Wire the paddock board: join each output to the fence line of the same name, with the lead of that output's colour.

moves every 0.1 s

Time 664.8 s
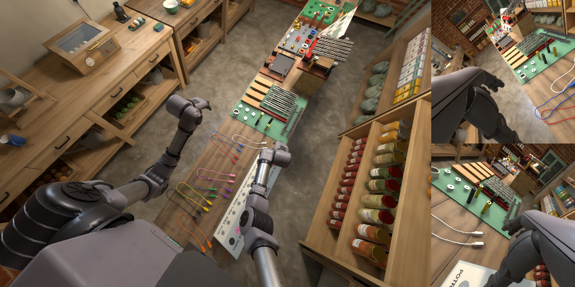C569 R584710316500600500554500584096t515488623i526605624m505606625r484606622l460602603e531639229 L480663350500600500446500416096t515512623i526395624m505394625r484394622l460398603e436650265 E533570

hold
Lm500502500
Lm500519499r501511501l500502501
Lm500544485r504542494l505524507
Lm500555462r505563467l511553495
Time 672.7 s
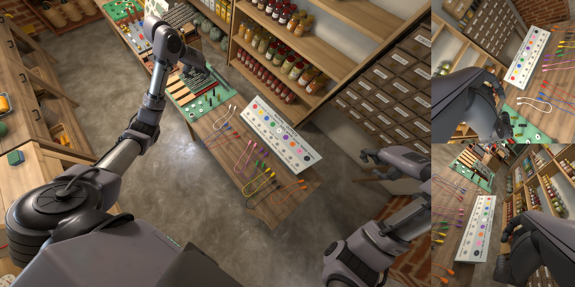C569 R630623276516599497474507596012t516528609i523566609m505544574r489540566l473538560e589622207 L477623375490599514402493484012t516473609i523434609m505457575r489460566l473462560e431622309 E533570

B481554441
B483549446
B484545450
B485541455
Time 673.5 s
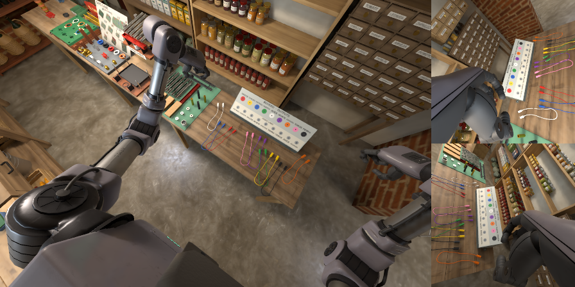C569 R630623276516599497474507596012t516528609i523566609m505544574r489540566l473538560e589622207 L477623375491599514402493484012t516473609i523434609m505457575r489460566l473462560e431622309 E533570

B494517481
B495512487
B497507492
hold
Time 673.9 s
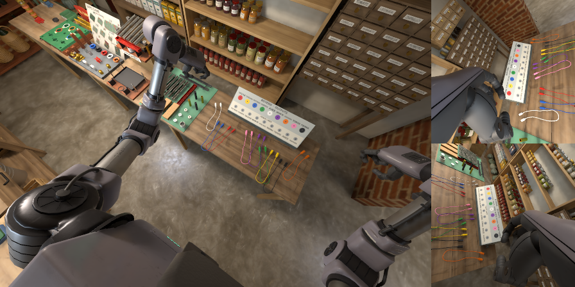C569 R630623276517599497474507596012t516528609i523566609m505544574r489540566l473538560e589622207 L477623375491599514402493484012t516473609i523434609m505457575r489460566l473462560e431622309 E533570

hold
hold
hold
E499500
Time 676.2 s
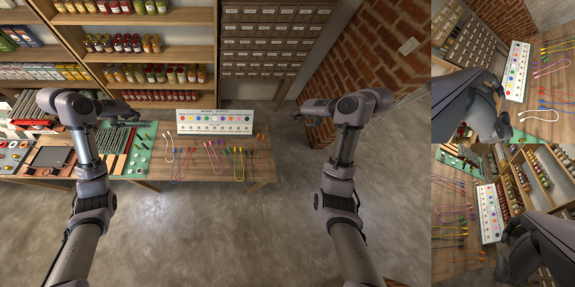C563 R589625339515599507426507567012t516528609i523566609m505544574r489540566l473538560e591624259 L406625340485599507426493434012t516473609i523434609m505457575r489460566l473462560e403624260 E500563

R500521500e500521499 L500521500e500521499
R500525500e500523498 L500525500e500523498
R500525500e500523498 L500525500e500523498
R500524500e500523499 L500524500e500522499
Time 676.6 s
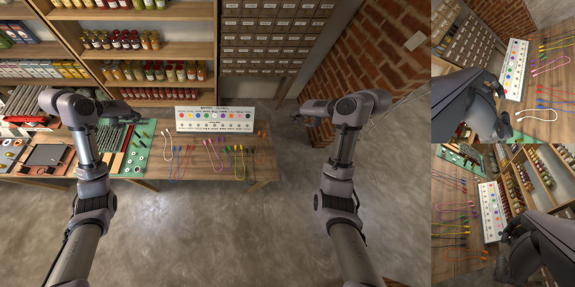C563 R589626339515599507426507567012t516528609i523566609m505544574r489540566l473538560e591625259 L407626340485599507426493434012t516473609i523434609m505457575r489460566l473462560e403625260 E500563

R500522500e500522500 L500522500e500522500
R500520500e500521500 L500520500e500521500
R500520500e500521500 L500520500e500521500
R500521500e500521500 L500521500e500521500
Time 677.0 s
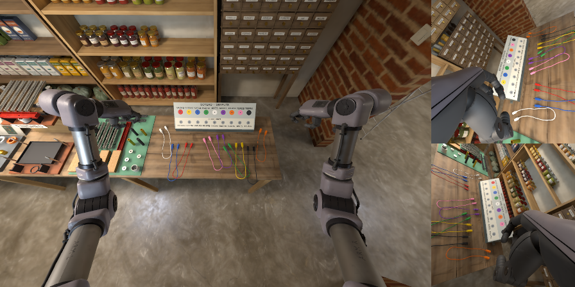C563 R589627339515599507426507567012t516528609i523566609m505544574r489540566l473538560e591625258 L407627340485599507426493434012t516473609i523434609m505457575r489460566l473462560e403625260 E500563

R500520500e500521500 L500520500e500520500
R500519500e500520500 L500519500e500520500
R500521500e500521500 L500520500e500521500
R500520500e500521500 L500520500e500520500
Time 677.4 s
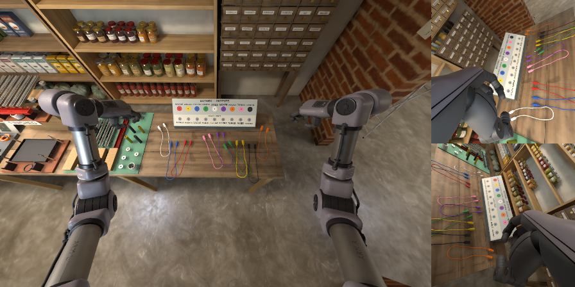C563 R589626339515599507426507567012t516528609i523566609m505544574r489540566l473538560e591625258 L407626340485599507426493434012t516473609i523434609m505457575r489460566l473462560e403625260 E500563

R500522500e500521500 L500522500e500521500
R500520500e500520500 L500520500e500520500
R500520500e500521500 L500520500e500521500
R500520500e500521500 L500521500e500521500
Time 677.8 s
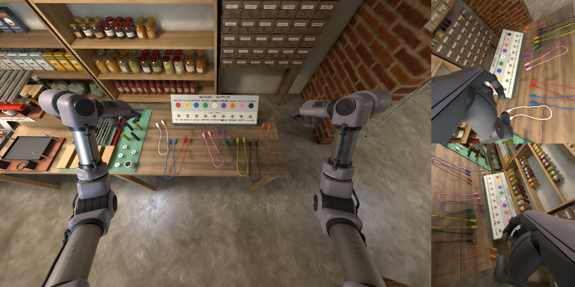C563 R589627339515599507426507567012t516528609i523566609m505544574r489540566l473538560e591625258 L407626340485599507426493434012t516473609i523434609m505457575r489460566l473462560e403625260 E500563

R500520500e500521500 L500520500e500521500
R500521500e500521500 L500520500e500520500
R500521500e500521500 L500521500e500521500
R500521500e500521500 L500522500e500521500
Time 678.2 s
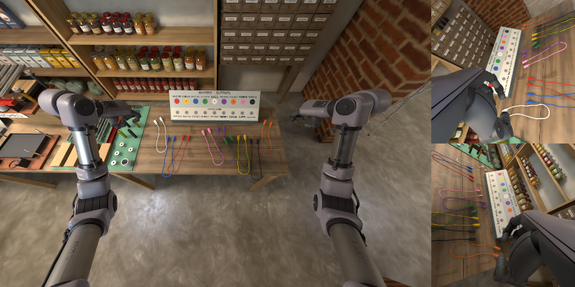C563 R589627339515599507426507567012t516528609i523566609m505544574r489540566l473538560e591625258 L406626340485599507426493434012t516473609i523434609m505457575r489460566l473462560e403625260 E500563

R500521500e500521500 L500521500e500521500
R500521500e500521500 L500521500e500521500
R500520500e500520500 L500520500e500520500
R500519500e500519500 L500519500e500519500
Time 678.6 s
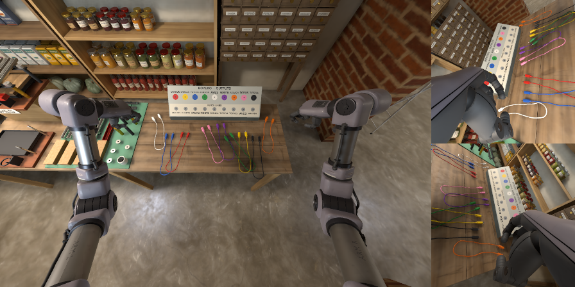C563 R589627339515599507426507567012t516528609i523566609m505544574r489540566l473538560e591625258 L407627340485599507426493434012t516473609i523434609m505457575r489460566l473462560e403625260 E500563

R500519500e500519500 L500518500e500519500
R500520500e500520500 L500520500e500520500
R500520500e500520500 L500520500e500520500
R500518500e500519501 L500518500e500519501
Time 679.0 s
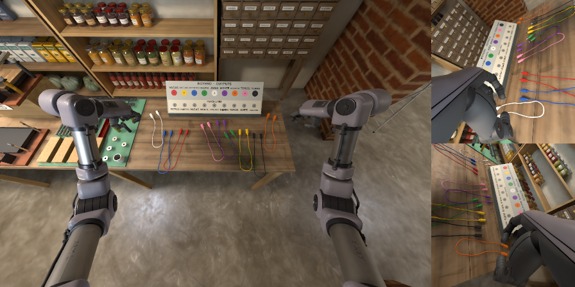C563 R589627339515599507426507567012t516528609i523566609m505544574r489540566l473538560e591625259 L406627340485599507426493434012t516473609i523434609m505457575r489460566l473462560e403625260 E500563

R500515500e501518502 L500515500e499518502
R500510500e501514502 L500510500e499514502
R500506500e500507501 L500506500e500507501
R500502500
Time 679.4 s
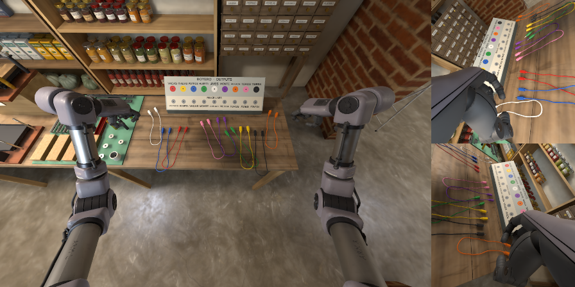C563 R589625339515599507426507567012t516528609i523566609m505544574r489540566l473538560e591624259 L406624340485599507426493434012t516473609i523434609m505457575r489460566l473462560e403624260 E500563

hold
L500501500
hold
hold
R496501501502499499500t500497500i500502501 L506501501502502500500
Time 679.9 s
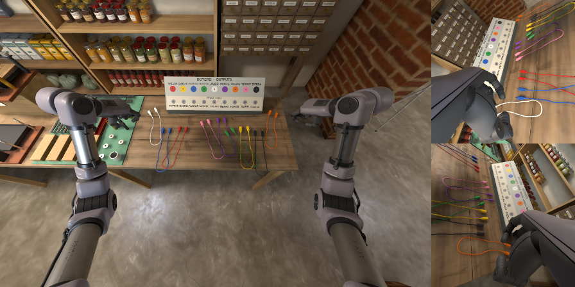C563 R589625339515599507426507567012t516528609i523566609m505544574r489540566l473538560e591624259 L406625340485599507426493434012t516473609i523434609m505457575r489460566l473462560e403624260 E500563

R491501501504498498500t500494500i501506501 L514501502504504500500
R486501501506497498500t500491500i501509500 L520502502506506501500
R482501502507497498500t500490501i501510501 L524502503507507501500
R479502503509496497500t500489506i501511506 L530503504510509501500
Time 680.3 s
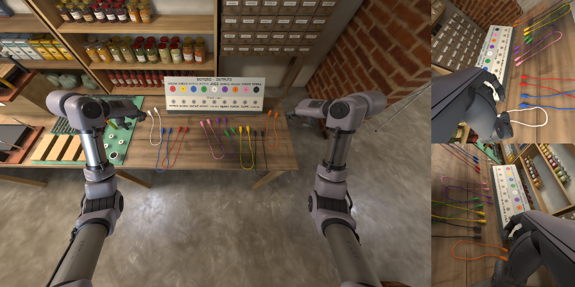C563 R583625340518597515424504565026t516519609i523575610m505544574r489540566l473538560e586628258 L414625342485597516420498439012t516473609i523434609m505457575r489460566l473462560e408627260 E500563

R475502504510495496500t500489510i501511510 L537503505512511501500
R473502503511495495500t500490512i501508512 L540504505512512501500
R473502503512495495500i501506508 L541504506513513500500
R472502503512494496500t500498504 L542504506513513500500
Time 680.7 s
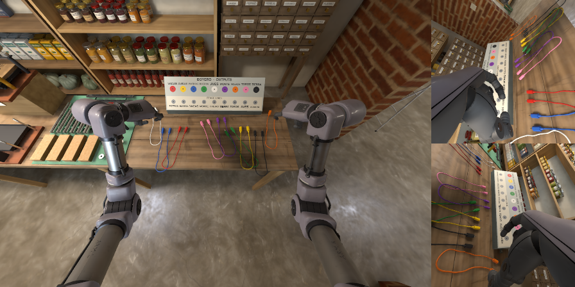C563 R572626342523592532420499559045t515506622i524587624m505544574r489540566l473538560e574634256 L431627345488592536411507455012t516473609i523434609m505457575r489460566l473462560e421634258 E500563

R473503503511494496500t500499502 L541504505513512501500
R473502504511495496500 L542504506513512501500
R473503504511495496500t500499500 L541504507513513501500
R473502504512495495500 L540504507513513501500
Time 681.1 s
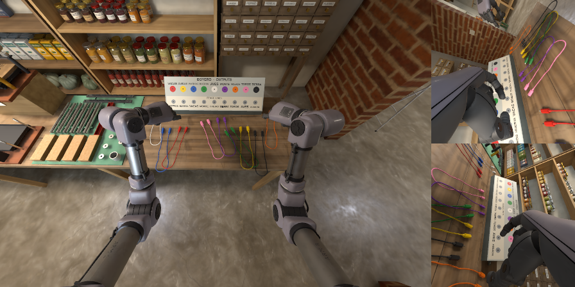C563 R561626345525584549415495552046t515505624i524589624m505544574r489540566l473538560e559640253 L450628348496583555404512474012t516473609i523434609m505457575r489460566l473462560e437638256 E500563

R474503503512495495500 L539504506513512501500
R474502503511495496500 L538504505512512501500
R476503503510495496500 L535504505511511500500
R483502503507496497500 L524502505508508500500
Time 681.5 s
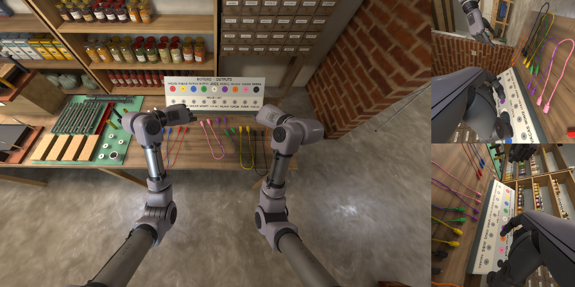C563 R550627347526572564411493545046t515505623i524589624m505544574r489540566l473538560e544642249 L466629351506572569401514494012t516473609i523434609m505457575r489460566l473462560e451640253 E500563

R488502502505497498500 L516502503505505500500
R491501502504498499500 L513501502504504500500
R492501501504499499500 L511501501504503500500
L506501501
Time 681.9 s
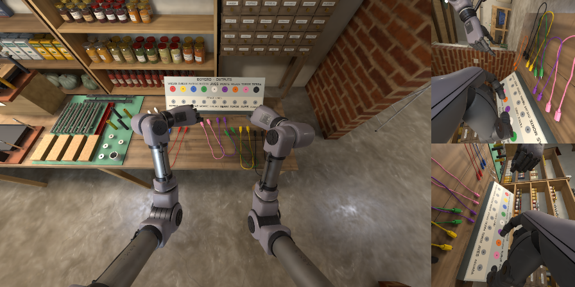C563 R545627348526567569409492541046t515505623i524589624m505544574r489540566l473538560e538643246 L472629352510567573401514501012t516473609i523434609m505457575r489460566l473462560e455640252 E500563

R498500500
hold
hold
L500500500
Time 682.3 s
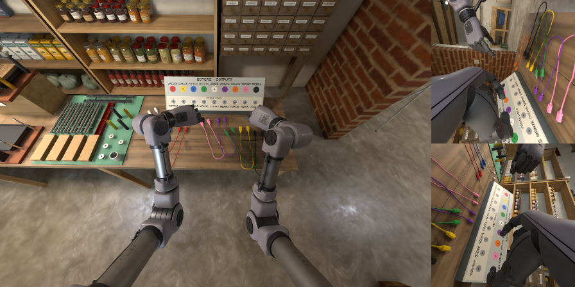C563 R545627348526567570409492541046t515505623i524589624m505544574r489540566l473538560e537643246 L473630352510567574401514501012t516473609i523434609m505457575r489460566l473462560e455640252 E500563

B499506501
B498518504
B497531506
B496542509
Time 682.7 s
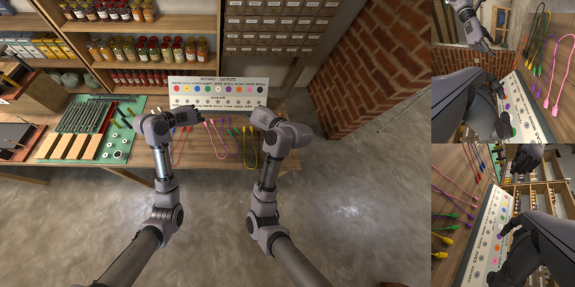C563 R545627348526567570409492541046t515505623i524589624m505544574r489540566l473538560e537643246 L473630352510567574401514501012t516473609i523434609m505457575r489460566l473462560e455640252 E500563

B495552510
B494558511
B493563512
B493563513
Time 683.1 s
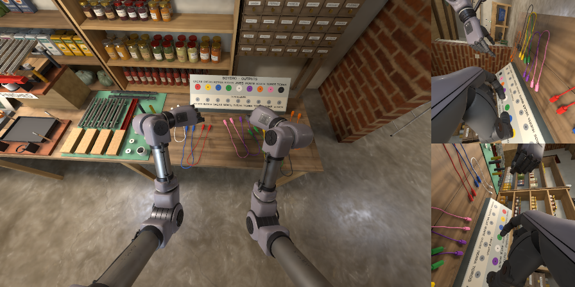C563 R545627348526567570409492541046t515505623i524589624m505544574r489540566l473538560e537643246 L473630352510567574401514501012t516473609i523434609m505457575r489460566l473462560e456640252 E500563

B494562513
B494557512
B495550510
B496542509
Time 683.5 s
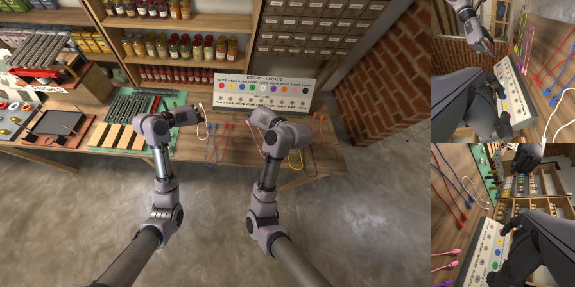C563 R545627348526567570409492541046t515505623i524589624m505544574r489540566l473538560e537643246 L473630352511567574401514502012t516473609i523434609m505457575r489460566l473462560e455640252 E500563

B497531506
B498519504
hold
hold
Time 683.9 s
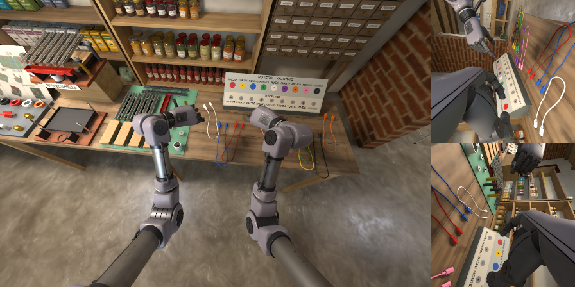C563 R545627348526567570409492541046t515505623i524589624m505544574r489540566l473538560e538643246 L473630352511567574401514502012t516473609i523434609m505457575r489460566l473462560e456640252 E500563

hold
hold
hold
hold
